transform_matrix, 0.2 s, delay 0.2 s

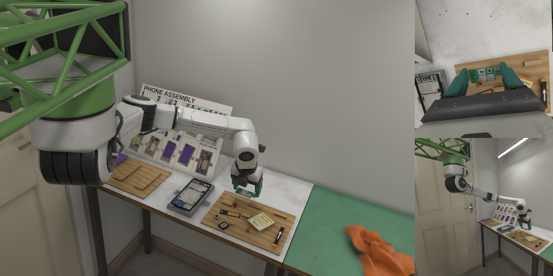R 845 -260 869, 35 -7 -93, -19 -98 0, 70. Base. Camera -99 -337 1597, 84 21 -50, 27 -96 6
matrix: 0.918 -0.193 0.348 0.845 -0.179 -0.981 -0.071 -0.260 0.355 0.003 -0.935 0.869; gripper: 0.070
base: 0.000 0.000 0.000

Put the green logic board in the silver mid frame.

matrix: 0.919 -0.193 0.345 0.852 -0.180 -0.981 -0.070 -0.168 0.352 0.002 -0.936 0.872; gripper: 0.069
